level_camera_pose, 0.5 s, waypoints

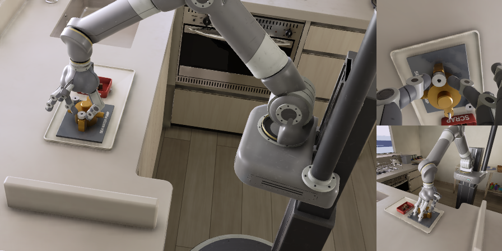R -219 1060 1232, 0 100 0, -92 0 38, 29, tips 0 -27 176, 30 99 175, 0 25 178, -30 97 176. Camera 1150, 7 66 75, 99 -11 0
R445765558500600500408500538029t500500500i500500500m500500500r500500500

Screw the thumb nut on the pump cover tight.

R445762558500600500422500437030t500499500i500525483r500527482
